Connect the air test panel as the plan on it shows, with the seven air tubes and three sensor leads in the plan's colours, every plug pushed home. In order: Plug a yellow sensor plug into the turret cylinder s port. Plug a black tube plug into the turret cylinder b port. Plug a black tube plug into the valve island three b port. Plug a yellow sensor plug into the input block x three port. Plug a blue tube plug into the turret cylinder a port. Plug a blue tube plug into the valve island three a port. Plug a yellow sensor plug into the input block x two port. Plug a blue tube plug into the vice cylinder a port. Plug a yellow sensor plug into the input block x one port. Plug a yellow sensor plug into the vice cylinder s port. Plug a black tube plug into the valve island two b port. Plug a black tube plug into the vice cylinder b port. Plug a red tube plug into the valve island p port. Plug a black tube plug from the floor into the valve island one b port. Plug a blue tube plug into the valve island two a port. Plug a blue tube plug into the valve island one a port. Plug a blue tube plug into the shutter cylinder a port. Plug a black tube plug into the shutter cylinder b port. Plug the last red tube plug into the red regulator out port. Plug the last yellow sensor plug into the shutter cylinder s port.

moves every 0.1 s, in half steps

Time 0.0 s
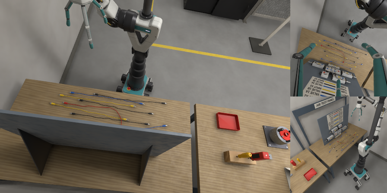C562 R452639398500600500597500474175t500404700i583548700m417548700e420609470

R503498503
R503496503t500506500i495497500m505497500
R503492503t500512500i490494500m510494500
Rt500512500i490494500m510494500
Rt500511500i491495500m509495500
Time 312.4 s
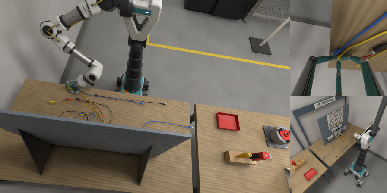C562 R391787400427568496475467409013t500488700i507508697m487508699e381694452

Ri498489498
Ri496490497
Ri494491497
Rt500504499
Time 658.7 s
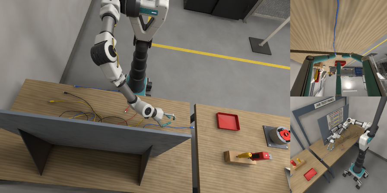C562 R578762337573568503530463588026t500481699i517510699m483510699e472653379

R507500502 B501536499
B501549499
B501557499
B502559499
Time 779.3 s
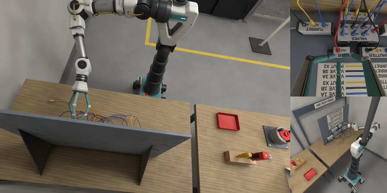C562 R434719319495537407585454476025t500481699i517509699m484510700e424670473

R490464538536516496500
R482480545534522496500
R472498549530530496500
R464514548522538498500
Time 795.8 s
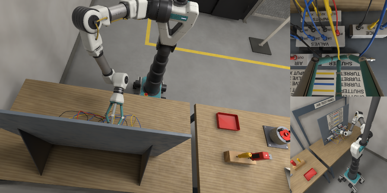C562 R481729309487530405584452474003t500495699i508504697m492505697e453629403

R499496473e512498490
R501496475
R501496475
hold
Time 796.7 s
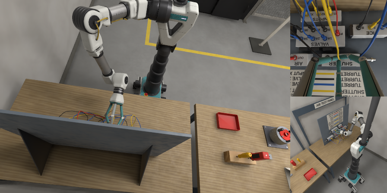C562 R481729309487530405584452473003t500495699i508503697m492505696e454628402

R505496509
R504496507
hold
hold
Rt500487501i507505503m493503503
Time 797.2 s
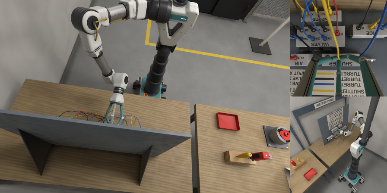C562 R481729309487529405584452474002t500495699i508504697m492505697e453629403

Rt500478501i514509503m487507504
Rt500471500i521513502m479511503
Rt500483500m483510501
Rt500495500i507504500m493504500
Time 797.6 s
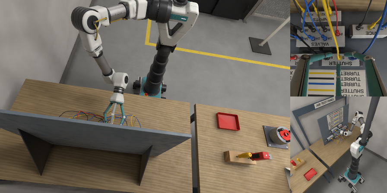C562 R481728310487530405584452474051t500467699i527516700m473515700e453629403

Rt500502500i501500499m500500499
R502488506i499499500m502499499e485502515
R504474513e469500532
R505456524506500500500e462478550
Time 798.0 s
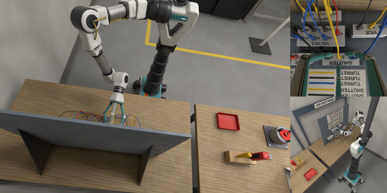C562 R481727310487530405584452474050t500468699i527516700m473515699e451629405

R504440530518498499500e462446569
R502432537529496498500e459426589
R504432543538494495500e468410599
R496434557538496495500
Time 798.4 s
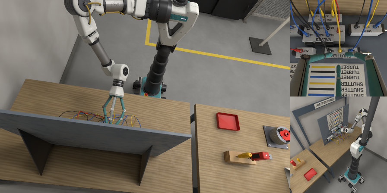C562 R480718316489543410584455468050t500468699i527515700m473515699e445617418

R485432577536496494500
R469436596528498496500
R460442609518498497500e482430640
R457452606512500499500e485448635
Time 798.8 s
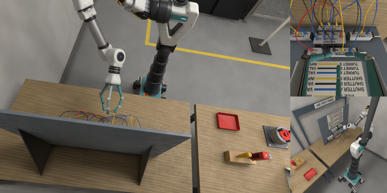C562 R476708332492558419583459463050t500468699i527515700m473515699e442602440

R462460594e493458621
R469468573e502464593
R479476552504500501500e506474565
R488486530e503484541
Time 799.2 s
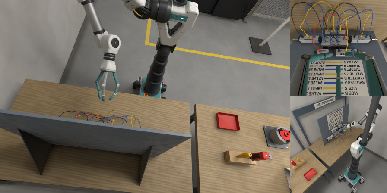C562 R470703346493561421583460462050t500468699i527515700m473515699e442595457

R496492516
hold
R501496504
hold
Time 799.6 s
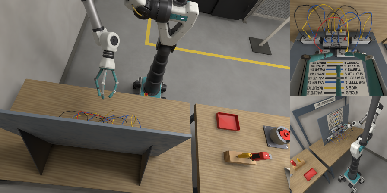C562 R469702347493562422583460461050t500468699i527515700m473515699e443593459

hold
hold
hold
hold
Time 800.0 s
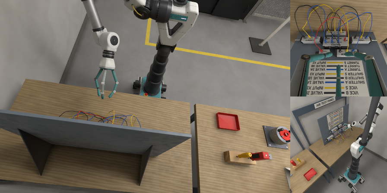C562 R469702348493562422583460461050t500468699i527515700m473515699e443593459

hold
hold
hold
hold
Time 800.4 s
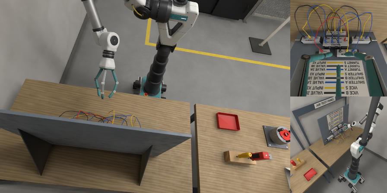C562 R469702348493562422583460461050t500468699i527515700m473515699e443593459

done
